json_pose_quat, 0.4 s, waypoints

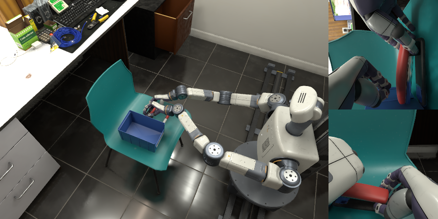R 796 -167 490, 35 60 -72, 92 -37 14, 25, tips 16 27 124, 21 68 126, 4 65 125, -13 58 120, -27 62 109. L 815 -83 544, 72 42 -55, -61 76 -21, 0, tips 13 -39 123, 22 -48 125, 4 -50 125, -12 -51 122, -28 -53 109. Base. Camera 561 686 1692, 11 -58 -81, -98 -21 2
{"right": {"position": [0.796, -0.167, 0.490], "rotation": [0.152, -0.752, -0.541, -0.345], "gripper": 0.025, "thumb": [0.016, 0.027, 0.124], "index": [0.021, 0.068, 0.126], "middle": [0.004, 0.065, 0.125], "ring": [-0.013, 0.058, 0.120], "little": [-0.027, 0.062, 0.109]}, "left": {"position": [0.815, -0.083, 0.544], "rotation": [0.467, -0.341, 0.813, 0.064], "gripper": 0.000, "thumb": [0.013, -0.039, 0.123], "index": [0.022, -0.048, 0.125], "middle": [0.004, -0.050, 0.125], "ring": [-0.012, -0.051, 0.122], "little": [-0.028, -0.053, 0.109]}, "base": [0.000, 0.000, 0.000]}

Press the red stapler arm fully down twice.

{"right": {"position": [0.797, -0.167, 0.488], "gripper": 0.009, "thumb": [0.017, 0.054, 0.115], "index": [0.020, 0.049, 0.120], "middle": [0.004, 0.057, 0.122], "ring": [-0.013, 0.057, 0.120], "little": [-0.028, 0.062, 0.109]}, "left": {"position": [0.815, -0.083, 0.527], "gripper": 0.001, "thumb": [0.014, -0.042, 0.122], "index": [0.022, -0.050, 0.125], "middle": [0.004, -0.049, 0.124]}}
